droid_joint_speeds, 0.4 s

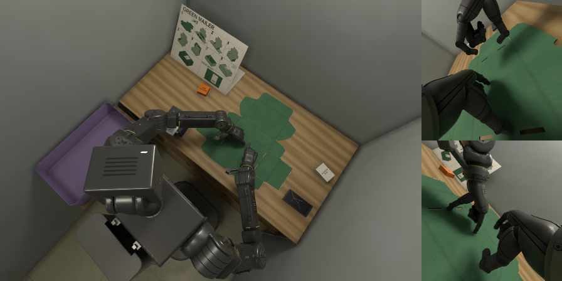R joints 13 31 -48 107 0 -40 36, 485 -55 82, 33 17 -93, 82 42 37, 30, tips 13 10 91, 13 68 91, 5 37 62, -9 34 56, -18 33 50. L joints 38 23 -59 77 62 -49 -31, 511 33 31, 1 -1 -100, -41 91 -1, 62, tips 13 12 102, 13 -87 104, 5 -37 63, -8 -34 56, -18 -32 50. Torso joints 804. Base. Camera 131 -141 1223, 23 22 -95, 70 -72 1

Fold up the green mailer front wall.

[0.06, 0.06, -0.01, 0.28, 0.21, -0.44, -0.04, 0.63, 0.000, 0.000, 0.000, 0.000, 0.000, 0.000, 0.000, 0.000, 0.000, 0.000, 0.000, 0.000, 0.000, 0.000, 0.000, 0.00, 0.00, 0.00, 0.00, 0.00, 0.00, 0.00, 0.42, 0.000, 0.000, 0.000, 0.000, 0.000, 0.000, 0.000, 0.000, 0.000, 0.000, 0.000, 0.000, 0.000, 0.000, 0.000, 0.000, 0.000, 0.000, 0.000]
